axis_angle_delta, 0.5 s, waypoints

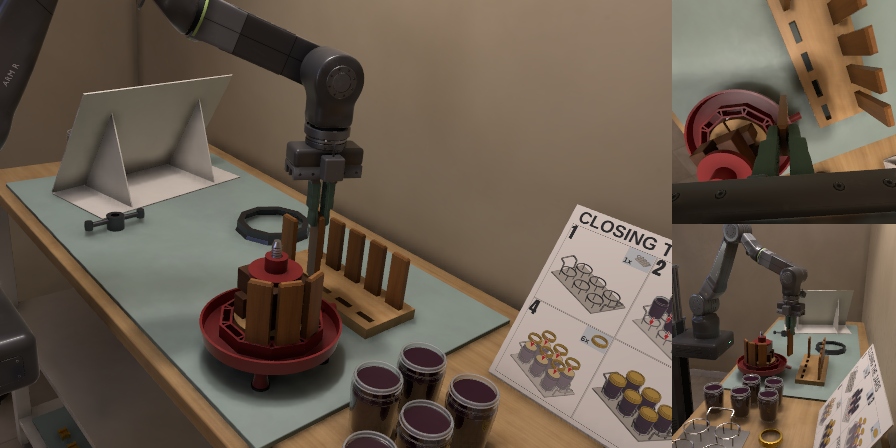R 571 -246 202, 0 1 -100, 94 -34 0, 9. Base. Camera -44 -929 600, 63 66 -40, 75 -66 10

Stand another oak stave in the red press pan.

position: -5.4 -7.9 0.3; rotation: -0.02 0.02 -1.00 15.6; gripper: 0.0
base: 0.0 0.0 0.0
